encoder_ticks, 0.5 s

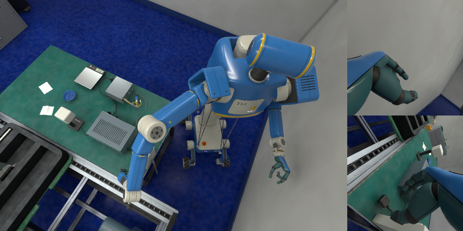R joints 77 75 -122 59 105 -82 107, 427 -628 177, -27 28 -92, -53 -84 -10, 53, tips 15 13 124, 21 80 125, 4 80 126. L joints -24 19 -10 117 131 0 -46, 483 194 197, 69 -70 -20, -72 -64 -25, 19, tips 15 -23 125, 15 -70 125, 7 -43 74. Torso joints 663. Base. Camera 532 -442 1297, -39 6 -92, 5 100 5
2922,2903,659,2721,3238,1118,3267,53,15,13,124,21,80,125,4,80,126,1771,2260,1932,3375,3543,2052,1526,19,15,-23,125,15,-70,125,7,-43,74,663,0,0,2048

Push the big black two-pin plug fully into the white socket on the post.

2899,2886,650,2702,3251,1052,3309,53,15,13,124,22,81,125,4,81,126,1771,2263,1931,3377,3544,2055,1527,19,16,-23,125,16,-70,125,7,-43,75,662,0,0,2048
